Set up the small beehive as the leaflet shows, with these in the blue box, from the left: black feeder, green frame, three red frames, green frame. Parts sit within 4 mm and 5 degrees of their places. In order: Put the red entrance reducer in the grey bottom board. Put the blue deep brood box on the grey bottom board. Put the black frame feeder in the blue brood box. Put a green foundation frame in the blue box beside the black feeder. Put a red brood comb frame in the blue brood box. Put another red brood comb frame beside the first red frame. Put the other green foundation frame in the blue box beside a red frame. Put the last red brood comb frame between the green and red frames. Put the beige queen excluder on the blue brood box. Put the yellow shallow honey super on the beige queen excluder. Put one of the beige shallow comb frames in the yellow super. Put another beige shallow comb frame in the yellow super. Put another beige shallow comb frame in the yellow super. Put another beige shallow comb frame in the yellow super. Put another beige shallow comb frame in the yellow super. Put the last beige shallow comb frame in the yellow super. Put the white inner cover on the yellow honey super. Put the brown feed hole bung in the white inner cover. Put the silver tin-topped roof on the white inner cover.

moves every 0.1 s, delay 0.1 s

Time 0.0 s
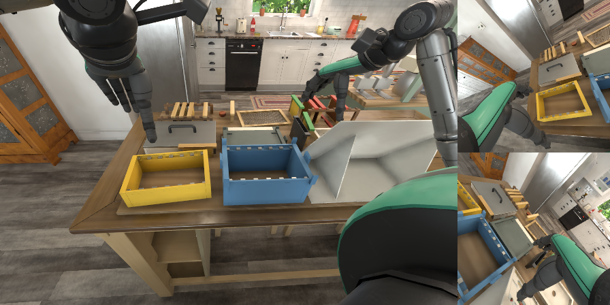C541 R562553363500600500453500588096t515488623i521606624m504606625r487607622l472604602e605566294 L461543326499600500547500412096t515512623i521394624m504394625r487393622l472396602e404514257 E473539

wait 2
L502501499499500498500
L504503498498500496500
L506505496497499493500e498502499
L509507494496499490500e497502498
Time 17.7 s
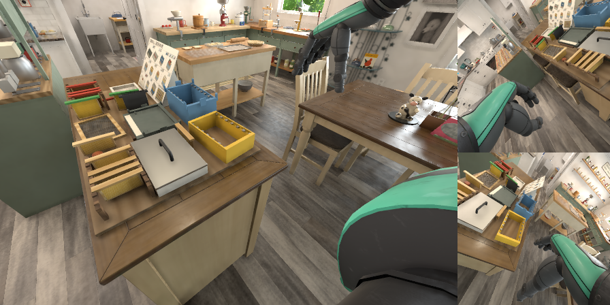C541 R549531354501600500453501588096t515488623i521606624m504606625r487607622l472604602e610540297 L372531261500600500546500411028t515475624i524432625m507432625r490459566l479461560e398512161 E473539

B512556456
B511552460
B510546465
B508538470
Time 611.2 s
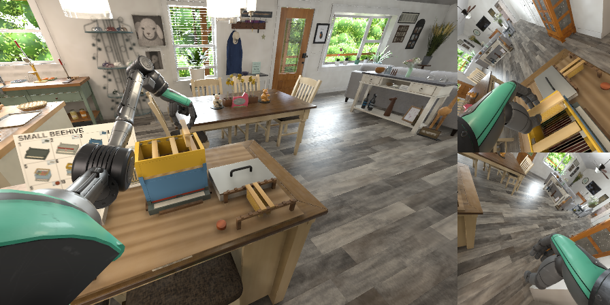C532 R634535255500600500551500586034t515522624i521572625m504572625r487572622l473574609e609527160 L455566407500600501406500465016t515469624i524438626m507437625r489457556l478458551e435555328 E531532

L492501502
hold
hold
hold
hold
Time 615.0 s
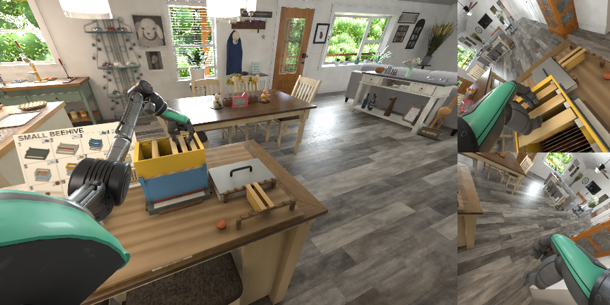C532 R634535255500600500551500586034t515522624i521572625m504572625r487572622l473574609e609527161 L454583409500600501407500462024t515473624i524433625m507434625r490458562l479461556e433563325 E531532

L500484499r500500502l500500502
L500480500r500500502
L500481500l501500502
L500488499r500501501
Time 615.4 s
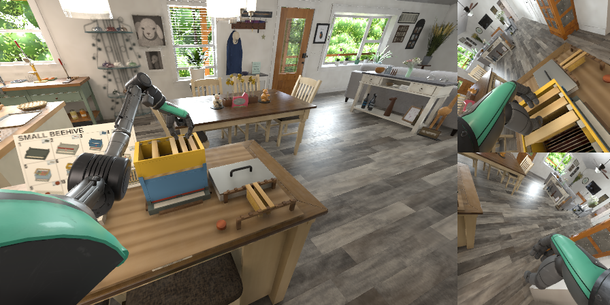C532 R634535255500600500551500586034t515522624i521572625m504572625r487572622l473574609e609527161 L454576409500600501407500462024t515473624i524433625m507434625r490458564l478461558e433560326 E531532

L500495500r500501501
hold
Lr500501501
hold
hold
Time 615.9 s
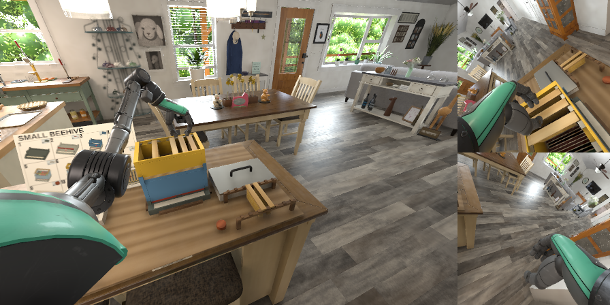C532 R634535255500600500551500586034t515522624i521572625m504572625r487572622l473574609e609527160 L454574409500600501407500462024t515473624i524433625m507434625r490460565l479461559e434559326 E531532

L510498496i500501500m499500500
L522496492
L535494488
L543493485499500501500
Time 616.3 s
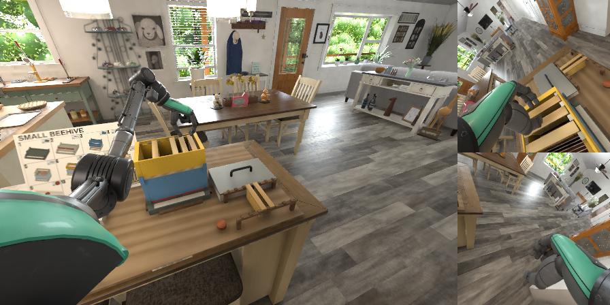C532 R634535255500600500551500586034t515522624i521572625m504572625r487572622l473574609e609527161 L462573406500600501407500462024t515473624i524434625m506434625r490460566l479461559e436563326 E531532

L547493483
L548492483
L548495483
L546500483
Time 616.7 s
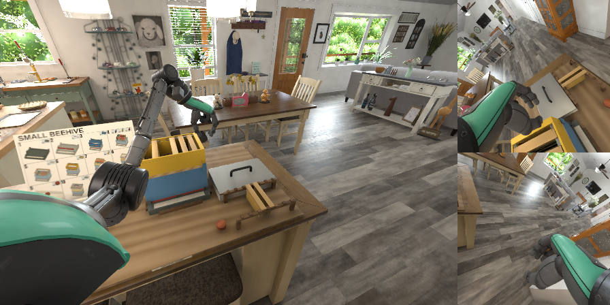C532 R634535255500600500551500586034t515522624i521572625m504572625r487572622l473574609e609527161 L483570399499600500407499462024t515473624i524434625m506434625r490460566l479461559e443568325 E531532

L544510484e520516495
L541520486e519519492
L536531488
L532536489
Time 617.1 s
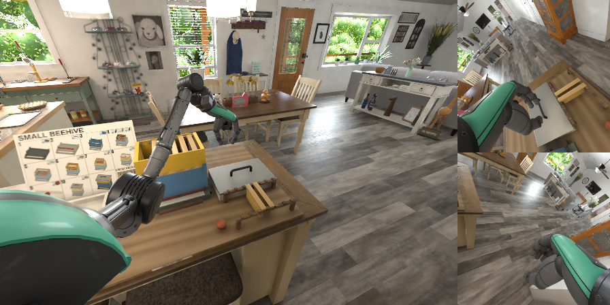C532 R634535255500600500551500586034t515522624i521572625m504572625r487572622l473574609e609527161 L501578393499600500407499462024t515473624i524434625m506434625r490460566l479461559e451575322 E531532

L530539489
L530539489
L530538489
L530538489
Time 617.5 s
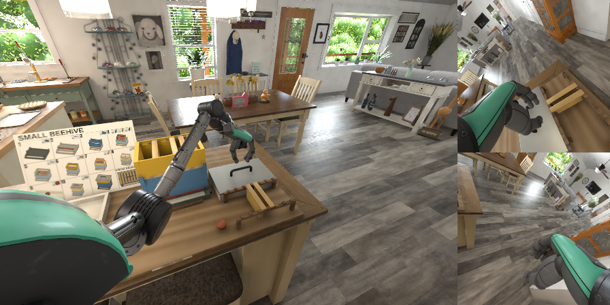C532 R634535255500600500551500586034t515522624i521572625m504572625r487572622l473574609e609527161 L515595388499600500407499462024t515473624i524434625m506434625r490460566l479461559e455584316 E531532

L530539489
L530539490
L528536491
L524531491
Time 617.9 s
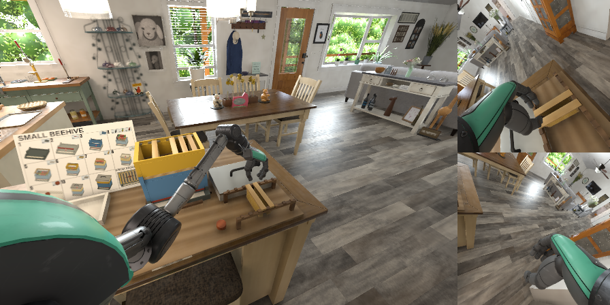C532 R634535255500600500551500586034t515522624i521572625m504572625r487572622l473574609e609527161 L528612384499600500407499463024t515473624i524434625m506434625r490460566l479461559e460589311 E531532

L517523493
L511514496
L505506498
hold
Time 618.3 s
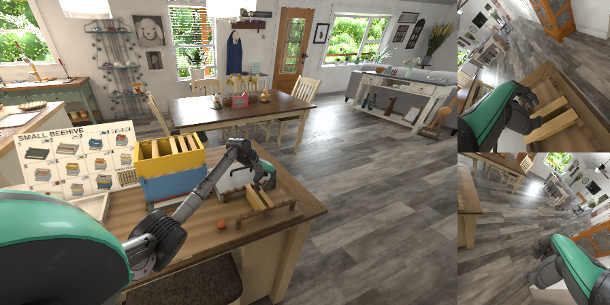C532 R634535255500600500551500586034t515522624i521572625m504572625r487572622l473574609e609527161 L533619382499600500407499463024t515473624i524434625m506434625r490460566l479461559e462591309 E531532

hold
hold
hold
L501506500500501500500
L501512500
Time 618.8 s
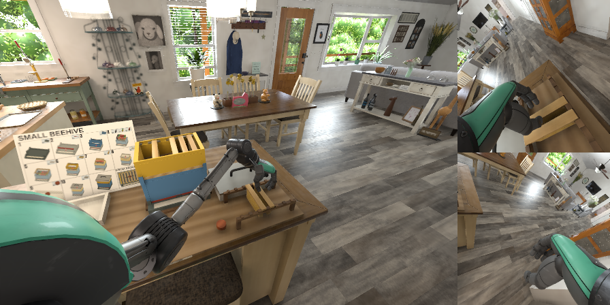C532 R634535255500600500551500586034t515522624i521572625m504572625r487572622l473574609e609527161 L533620382499600501407499463024t515473624i524434625m506434625r490460566l479461559e462591309 E531532

L501513499500501500500
L501512500
L500510500
L500508500
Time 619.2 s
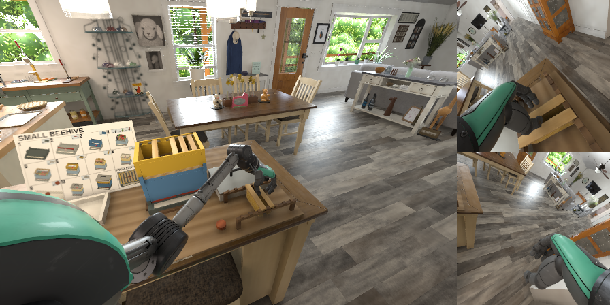C532 R634535255500600500551500586034t515522624i521572625m504572625r487572622l473574609e609527161 L534625382499600500407499464024t515473624i524434625m506434625r490460566l479461559e462591308 E531532

L500504500
hold
hold
Lt500502500i500505500m500504500
L499501499
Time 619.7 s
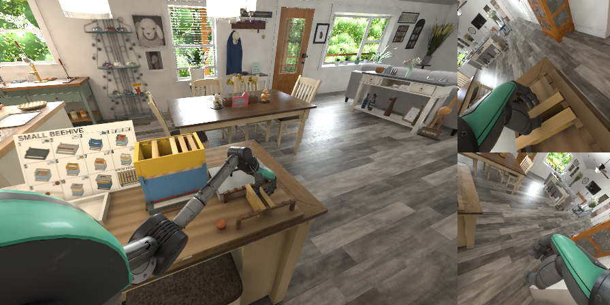C532 R634535255500600500551500586034t515522624i521572625m504572625r487572622l473574609e609527161 L534626382499600501407499464022t515472624i524435625m506434625r490460566l479461559e463592308 E531532

Li500505500m500504500
L499500500t500500501i500501500m500499500
Lt500496499i499502499m500501499r500500499l500500499
Lt501493499i499503499m500502499r500500497l500500497
L499500500l501500497
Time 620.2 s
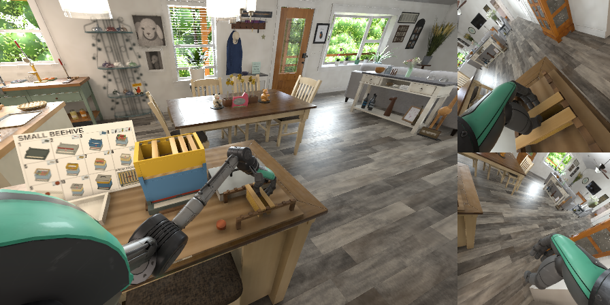C532 R634535255500600500551500586034t515522624i521572625m504572625r487572622l473574609e609527161 L534626382499600500407499464017t515470624i524438625m506437624r490460565l479461558e462592308 E531532

L499500500t501494499i499505499m500503500r500500497
L499500500i499506498m500504499r500500497l501499497
L499500499t500494499
Lr500500497
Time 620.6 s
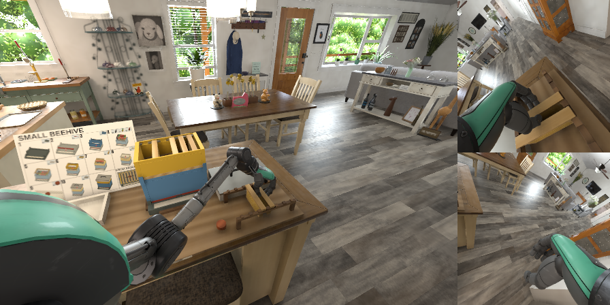C532 R634535255500600500551500586034t515522624i521572625m504572625r487572622l473574609e609527161 L533626381499600501407499464016t515469624i523439625m506438625r490460561l479460555e462592308 E531532

L499500500r500499497l500500498
hold
hold
L499500500r500499498l500499499
hold
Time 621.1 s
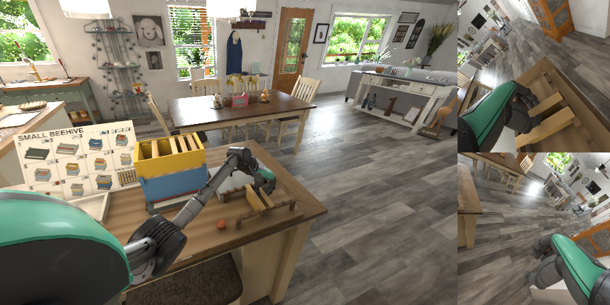C532 R634535255500600500551500586034t515522624i521572625m504572625r487572622l473574609e608527161 L533626381499600501407499464016t515469624i523439625m506438625r490459557l479460552e462592308 E531532

hold
L499490500i500505499r500499499l500499499
L499480500
L499473500
L500471499
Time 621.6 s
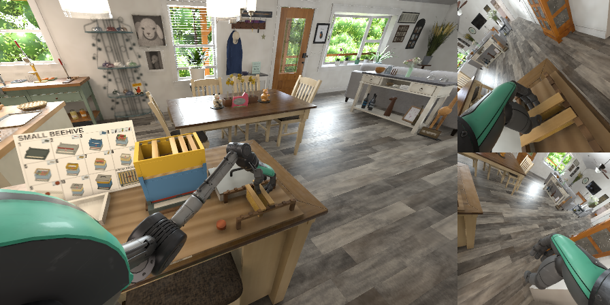C532 R634535255500600500551500586034t515522624i521572625m504572625r487572622l473574609e609527161 L533619381499600501407499464016t515470624i524439625m506438625r490458556l478459551e462591309 E531532

L501470500
L500470500
L498471500t501492498i499504499r499499499
L495471501
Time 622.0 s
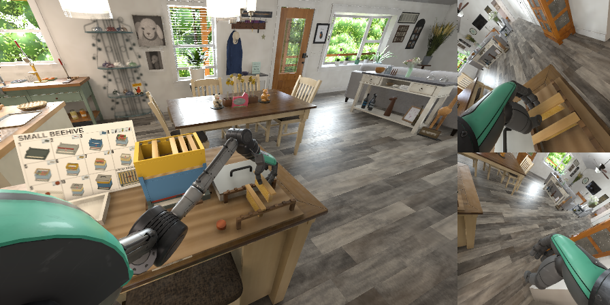C532 R634535255500600500551500586034t515522624i521572625m504572625r487572622l473574609e609527161 L532607381499600501407499464016t515470624i524439625m506438625r490458556l478459551e462588312 E531532

L490471502
L484470504
L474468506
L466466508e489490509
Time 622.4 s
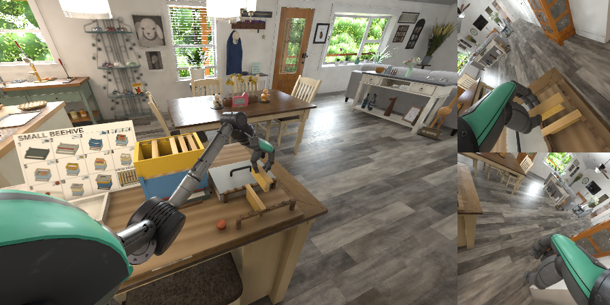C532 R634535255500600500551500586034t515522624i521572625m504572625r487572622l473574609e609527161 L525594383499600501407499464016t515470624i524439626m506438625r490457556l478459551e459584316 E531532

L462466508e488489509
L460467509
L459467509
L460467509
